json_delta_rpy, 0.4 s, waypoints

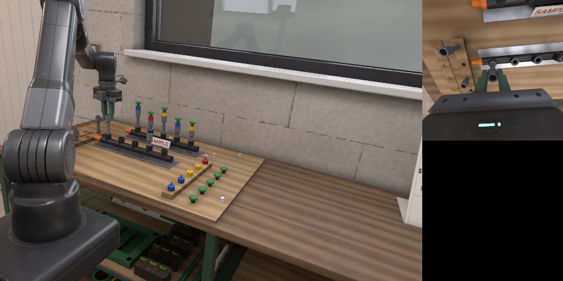R 576 283 140, 0 0 -100, 0 -100 0, 22. Base. Camera -348 -562 508, 87 36 -34, 41 -91 10

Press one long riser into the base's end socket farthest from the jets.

{"arm": {"position": {"x": -1.3, "y": -1.2, "z": -14.0}, "rotation": {"roll": -0.1, "pitch": 0.0, "yaw": 0.0}, "grip": 0.00}}
